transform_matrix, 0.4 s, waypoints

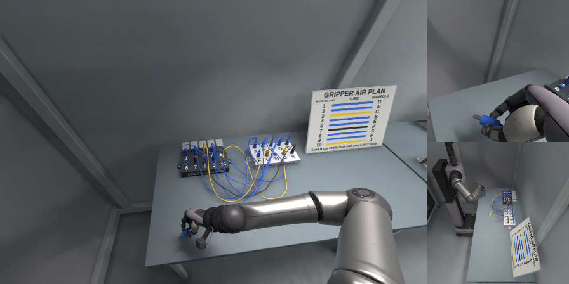R 321 59 78, -28 44 -85, 85 52 -2, 2, tips 13 29 104, 13 51 105, 6 37 56, -8 34 51. Base. Camera 130 -11 680, 69 -7 -72, -11 -99 0
matrix: -0.434 0.855 -0.284 0.321 0.734 0.519 0.438 0.059 0.522 -0.019 -0.853 0.078; gripper: 0.002; thumb: 0.013 0.029 0.104; index: 0.013 0.051 0.105; middle: 0.006 0.037 0.056; ring: -0.008 0.034 0.051
base: 0.000 0.000 0.000

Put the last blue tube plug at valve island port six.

matrix: -0.473 0.873 -0.114 0.383 0.863 0.486 0.138 0.062 0.176 -0.033 -0.984 0.120; gripper: 0.000; thumb: 0.014 0.034 0.103; index: 0.014 0.045 0.104; middle: 0.006 0.037 0.054; ring: -0.008 0.035 0.048
